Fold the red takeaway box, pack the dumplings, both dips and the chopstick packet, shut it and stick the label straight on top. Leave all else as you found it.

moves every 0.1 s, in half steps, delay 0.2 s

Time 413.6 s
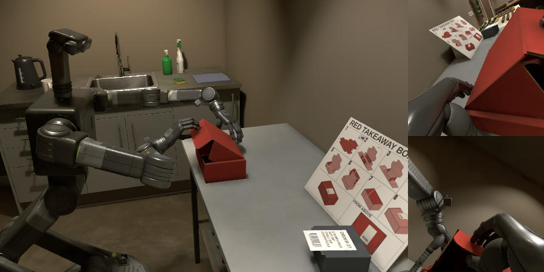C524 R487629571588532536529405512028t515524625i521566625m504569624r488569622l472568609e461620477 L522647588501596473432520571096t515512623i520394624m504394626r487394621l472396602e434612643

R510542501486502539500t501500499i500502500m500502502r500503500l500503500e500500494 Li506509503
R513540498485500540500t501497499i500507500m500507502r500508500l500508500e499496489
R510530498486498539500t500495500i500508500m500510502r499511500l500507500e502490486
R510524495489498530500t500496500m500511502r499511501l500507500 Li506510503
R514522497m500509502
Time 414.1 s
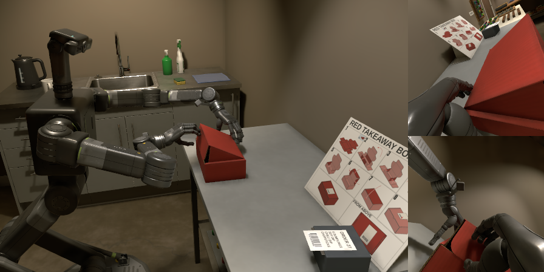C524 R486636571578555529551417520042t515517624i521574625m504575624r488576620l473577609e461620477 L522647589501596473432520571096t515512623i520393624m504394626r487394621l472396602e433612643

Ri500501500r500505501 L496490496i506509503
Rr500502501 L500478497
Rm499501500r500500501 L493462496501502499500i503504501
Rm499500500r500498500 L481452494
Rm499498500r500498500 L461454492i502499499
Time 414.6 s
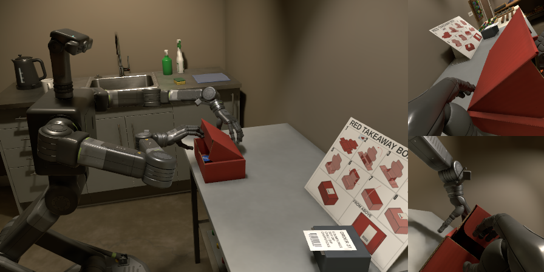C524 R487640571572563528559423523052t515514624i521579625m504584626r487585621l473581609e461620476 L522646588500596473433520572096t515512623i525401626m504394626r487394621l472396602e434611643

Rm500498500r500498500 L446462491500500500500i501496499
R501498499m500498500r500497500 L437468489i500493498
Rm500498500r500497500 L436472487i500493498e462486541
Rm500498500r500497500 L450480490i499496498
Rr500499500 Li498498499
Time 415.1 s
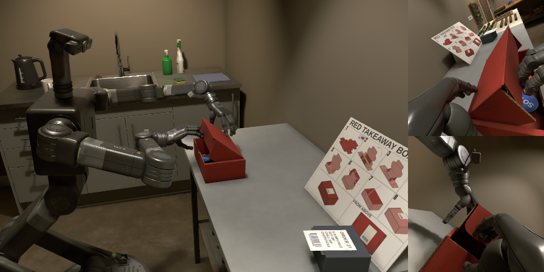C524 R487640571572564528560423523050t515514624i521579625m504581625r487581622l473581609e461619476 L511636587501596473433521571096t515512623i525397625m504394626r487394621l472396602e426608652

hold
Li499501500
hold
R497500497 L493500496i501501501
R490502496m500502501 L480500495501500501500
R483504495500498500500r500501500 L467498494501498501500i502502501
